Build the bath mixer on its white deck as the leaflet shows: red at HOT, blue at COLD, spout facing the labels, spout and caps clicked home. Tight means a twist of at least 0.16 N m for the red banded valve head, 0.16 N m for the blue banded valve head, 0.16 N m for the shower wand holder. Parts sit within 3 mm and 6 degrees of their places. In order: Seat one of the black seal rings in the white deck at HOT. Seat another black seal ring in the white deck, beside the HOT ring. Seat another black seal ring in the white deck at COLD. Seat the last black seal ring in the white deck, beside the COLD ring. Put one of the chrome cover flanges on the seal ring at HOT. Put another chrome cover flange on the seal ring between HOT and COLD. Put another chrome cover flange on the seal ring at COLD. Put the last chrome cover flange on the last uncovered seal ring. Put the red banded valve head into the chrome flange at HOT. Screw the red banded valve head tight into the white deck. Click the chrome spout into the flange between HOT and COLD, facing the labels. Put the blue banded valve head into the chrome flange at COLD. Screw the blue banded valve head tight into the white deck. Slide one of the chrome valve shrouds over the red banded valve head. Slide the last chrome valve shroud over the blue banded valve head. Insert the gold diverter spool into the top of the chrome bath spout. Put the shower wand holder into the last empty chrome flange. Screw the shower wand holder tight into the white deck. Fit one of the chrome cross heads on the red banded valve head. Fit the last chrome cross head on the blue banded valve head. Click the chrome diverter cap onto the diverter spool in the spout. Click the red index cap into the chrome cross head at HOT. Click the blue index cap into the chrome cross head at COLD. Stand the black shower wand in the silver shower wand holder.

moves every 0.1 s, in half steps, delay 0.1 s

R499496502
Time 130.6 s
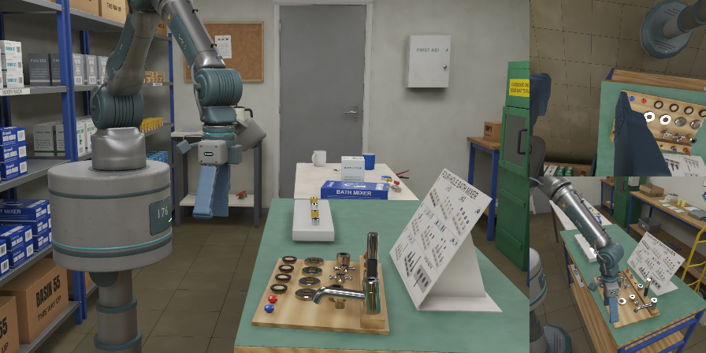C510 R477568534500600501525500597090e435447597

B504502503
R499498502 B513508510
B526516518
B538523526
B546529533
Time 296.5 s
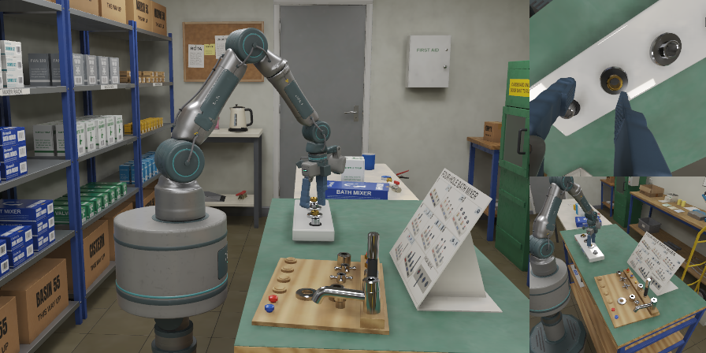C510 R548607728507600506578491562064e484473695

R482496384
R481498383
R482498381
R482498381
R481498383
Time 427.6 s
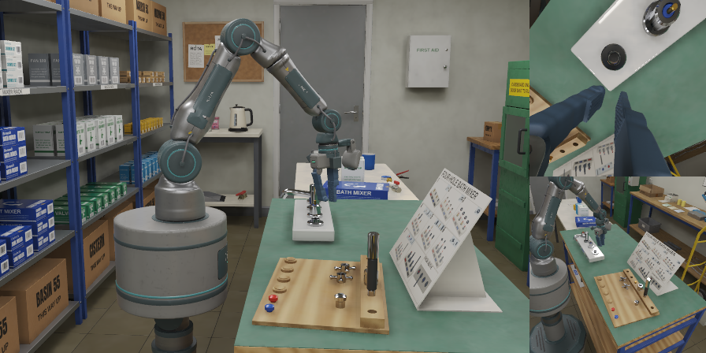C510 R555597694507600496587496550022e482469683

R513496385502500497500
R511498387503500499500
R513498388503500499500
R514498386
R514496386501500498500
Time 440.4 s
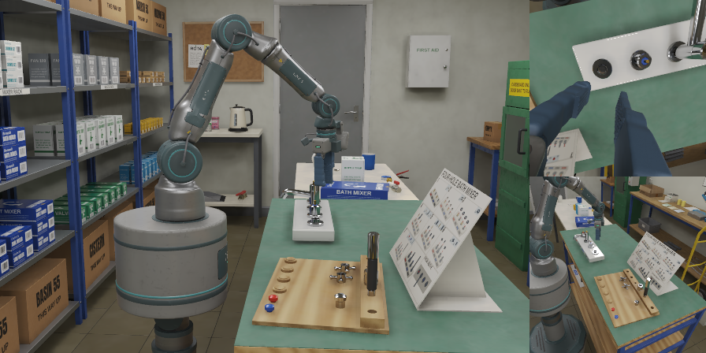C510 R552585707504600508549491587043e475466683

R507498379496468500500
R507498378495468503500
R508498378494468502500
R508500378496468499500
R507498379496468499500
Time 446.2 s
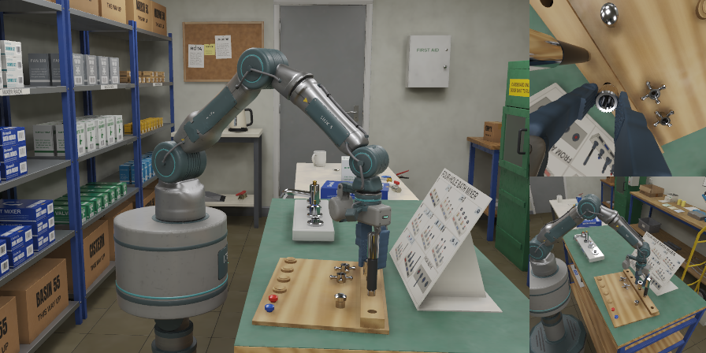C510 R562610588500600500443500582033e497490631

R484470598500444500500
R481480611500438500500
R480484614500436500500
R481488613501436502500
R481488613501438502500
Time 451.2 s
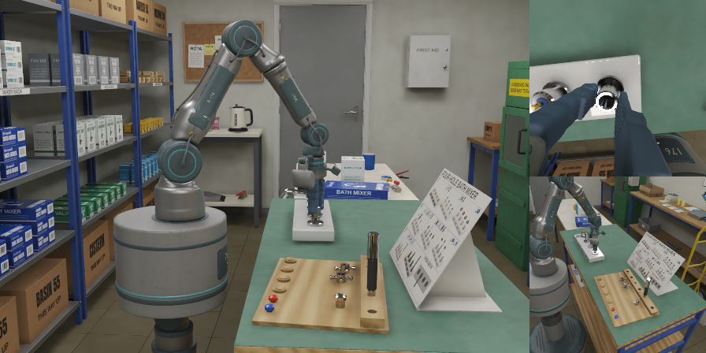C510 R539608705500600499438500422032e482470688

R493498513503618500500
R496498514503618499500
R499498515503620499500
R502498514502620498500
R505498514502618500500
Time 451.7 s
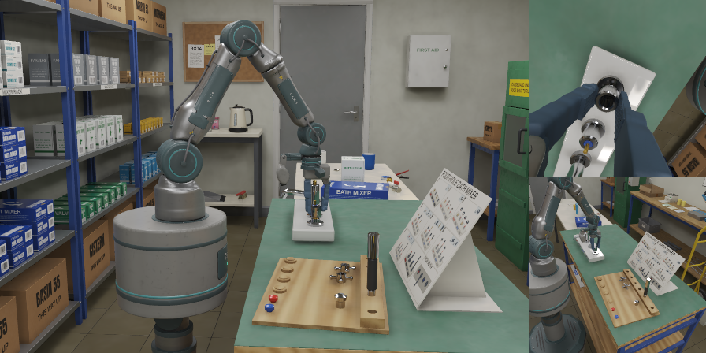C510 R538608709500600499402500518032e482470690

R508498512502618499500
R510498510502618499500
R514498507503618497500
R515498503502618497500
R515498500501618498500
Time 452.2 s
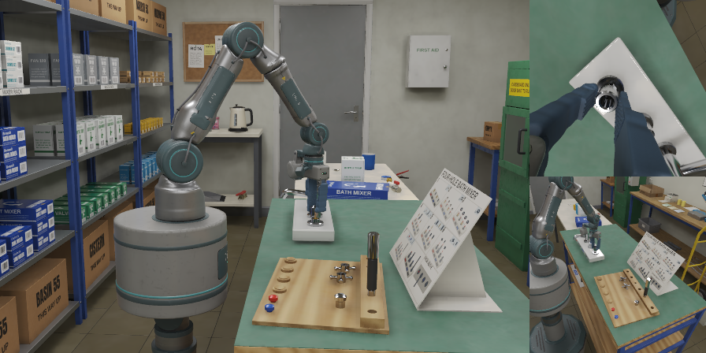C510 R541608712499600500469500595032e484472691

R515498495500618498500
R514498492502618498500
R514498489501618498500
R511498486499618498500
R508498484500618500500
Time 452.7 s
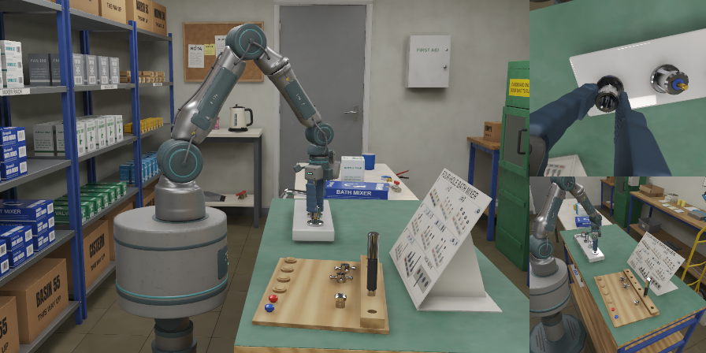C510 R545608711499600500569500572032e486473690

R504498483500618500500
R503498481500618500500
R499498481500618500500
R495498482500618500500
R491498483500618500500
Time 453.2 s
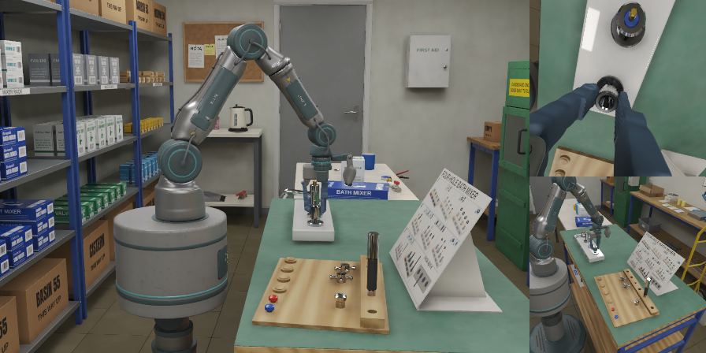C510 R546608707500600501596500472032e486472688

R490498485500612500500
R489498488500592500500
R491498492500566500500
R493498495499534502500
R497498496500512500500
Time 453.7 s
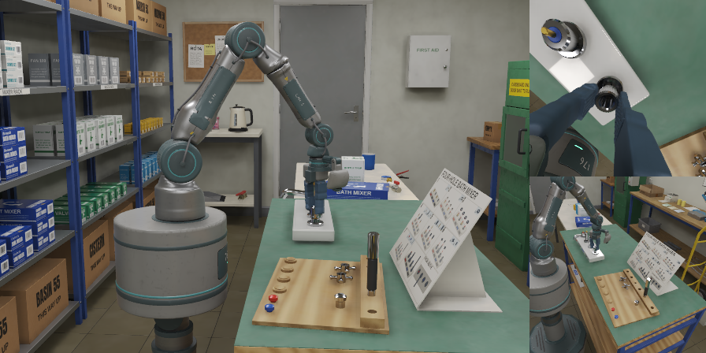C510 R544608705501600500546500411032e485472688

hold
hold
R499498497500498500513
hold
hold
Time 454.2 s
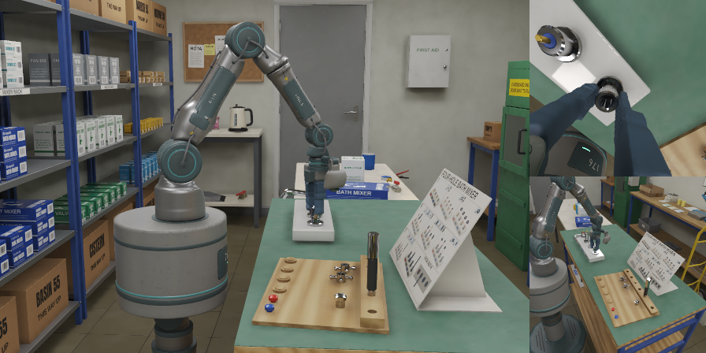C510 R544608704500600500544500410040e485472687

R498498499500500500500
R498498499500498500500
R502496496498490499500
R505494494496476498500
R510496498494442495500
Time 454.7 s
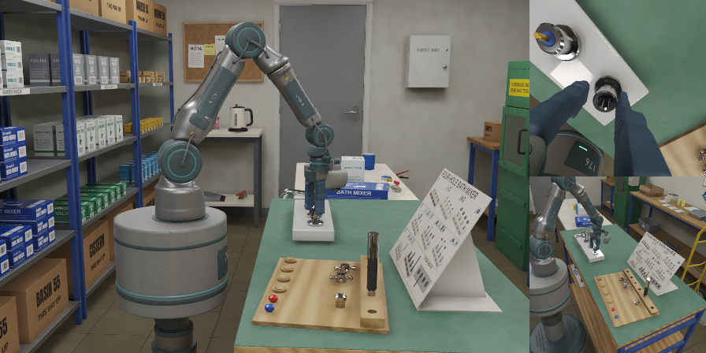C510 R545608704501600499551499414045e485472688

R512498507490408489500
R510498516490390487500
R509496519491386484500
R505496518495392482500
R501496516499398484500
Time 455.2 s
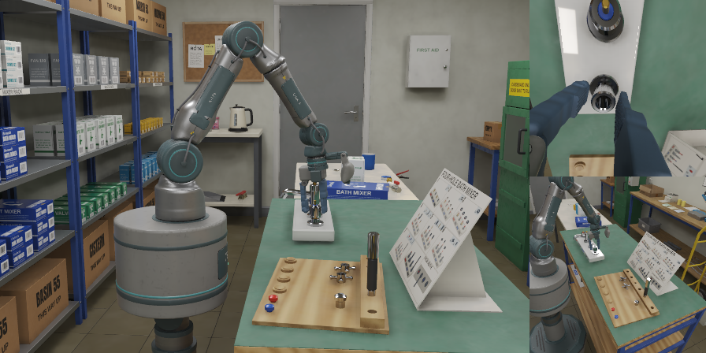C510 R548608708515599498598485490045e482470689

R498496516501408488500
R495498514503418490500
R493498511504422493500
R492496510504422495500
R490496510501420498500
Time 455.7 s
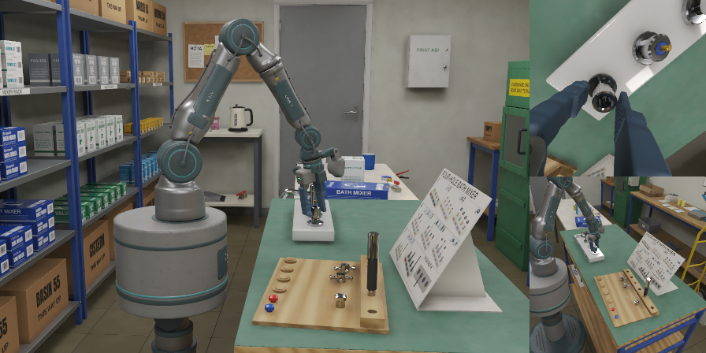C510 R547608712518597514576477560045e481469686

R486498512500416500500
R481498509500404500500
R477498506500392500500
R475498503500384500500
R475498499500380502500
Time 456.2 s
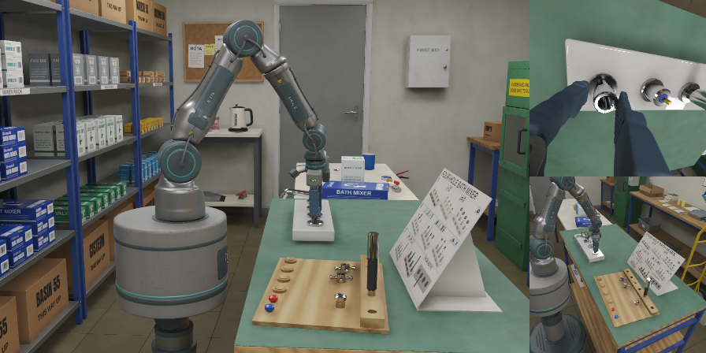C510 R542608714501597523500477597045e485471685

R474498494500380502500
R476500489500382502500
R479498484500382500500
R483498479500382500500
R486498478500382500500
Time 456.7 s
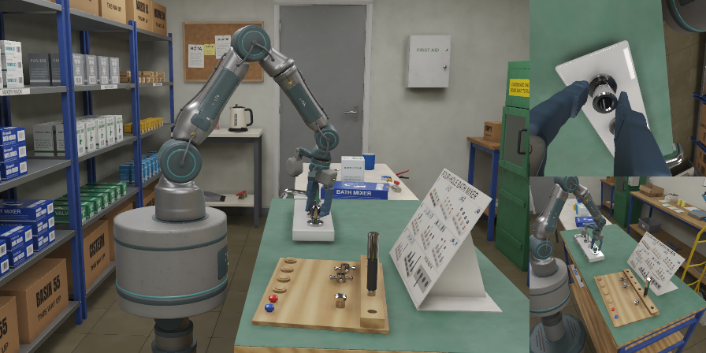C510 R537608711479597511414476545045e490474687

R492498477498382501500
R499498475498384501500
R503498476498384500500
R508498477498382500500
R510498480498382499500
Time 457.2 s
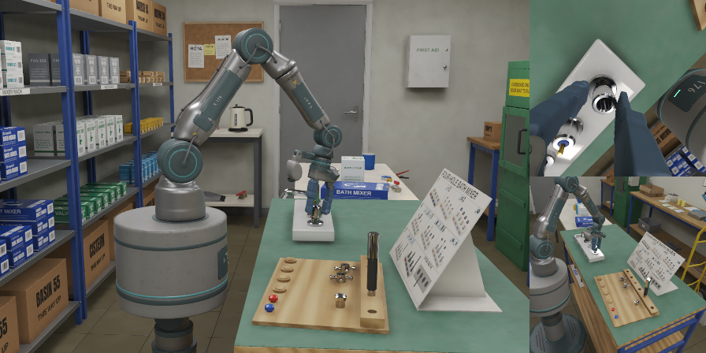C510 R537608705480597487419476446045e490475692

R516498484498382499500
R519496488499382499500
R521496492499384498500
R520498497499384498500
R520498502500392498500
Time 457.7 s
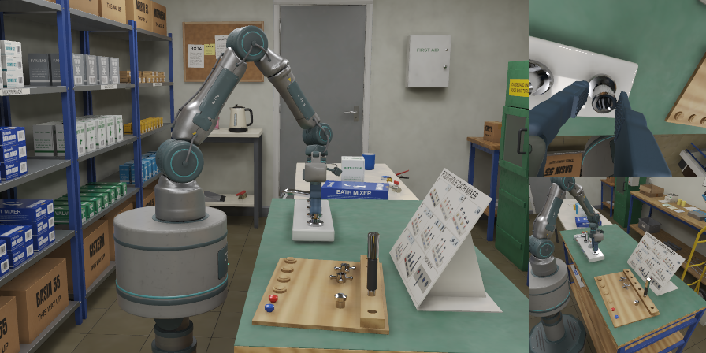C510 R543608702502597476509476403045e485473694

R516496503500404500500
R508496507500434500500
R500498509501468498460
R493502507501492498460
R495500504501500498460
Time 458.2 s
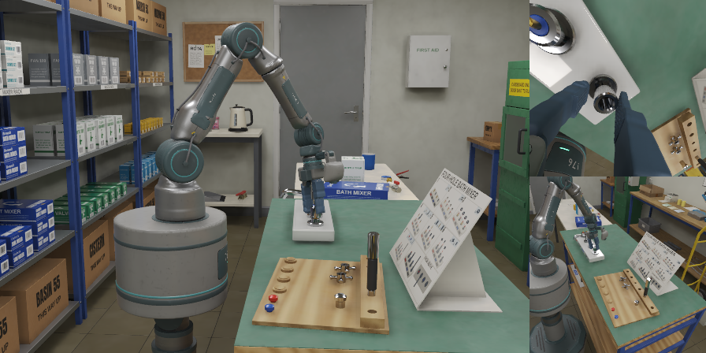C510 R545608704514597480554476420045e482471693

hold
R494500501500500500490
R494500501500500500490
R494500501500502500490
R491500499497526501500
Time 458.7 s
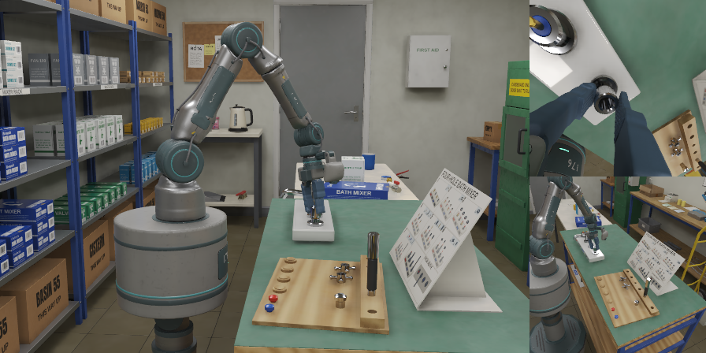C510 R545608704513597482555477419035e482471693

R486500495497558501500
R481500496498588499500
R478500499498606499500
R477500503498614500500
R478500505498616500500
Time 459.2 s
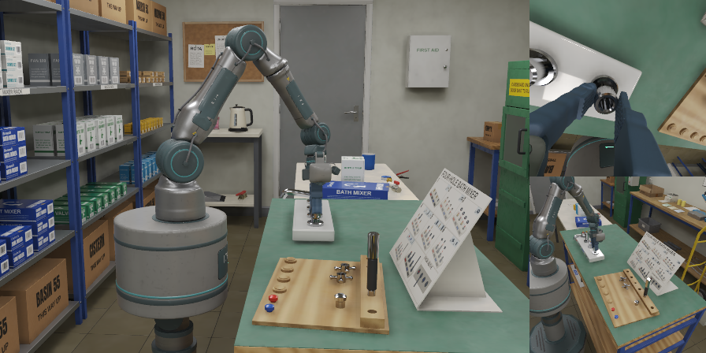C510 R541608703496597478484478404035e486474694

R479502509498616500500
R484502513499616503500
R487502516498618504500
R490502518499618504500
R495502518498616503500
